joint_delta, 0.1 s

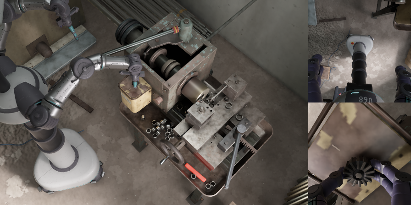R joints 111 -13 -44 61 -130 68 105, 440 -241 231, 0 0 -100, 72 70 0, 25, tips 0 -19 95, 8 17 96, -8 16 96. L joints 143 5 64 63 144 100 -39, 321 23 475, 0 0 -100, 0 -100 0, 83, tips 0 50 96, 8 -49 97, -8 -49 97. Torso joints 402. Camera -55 -855 1629, 31 31 -90, 72 -69 1

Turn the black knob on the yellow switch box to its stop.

R501498500503501500501485t500524489i500483494m500484494 L501502500502500499500500
